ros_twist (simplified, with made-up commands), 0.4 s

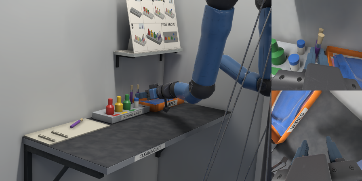R 428 -274 97, 42 0 -91, -52 -82 -24, 50. L 617 -45 82, 95 7 -29, 7 -100 0, 12. Base. Camera -567 1476 517, 61 -77 -21, -78 -63 5

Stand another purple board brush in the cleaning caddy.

right_twist: {linear: {x: 0.000, y: 0.000, z: 0.000}, angular: {x: 0.00, y: 0.00, z: 0.00}}
right_gripper: {position: 0.050}
left_twist: {linear: {x: 0.000, y: 0.000, z: 0.000}, angular: {x: 0.00, y: 0.00, z: 0.00}}
left_gripper: {position: 0.023}
cmd_vel: {linear: {x: 0.000, y: 0.000}, angular: {z: 0.000}}
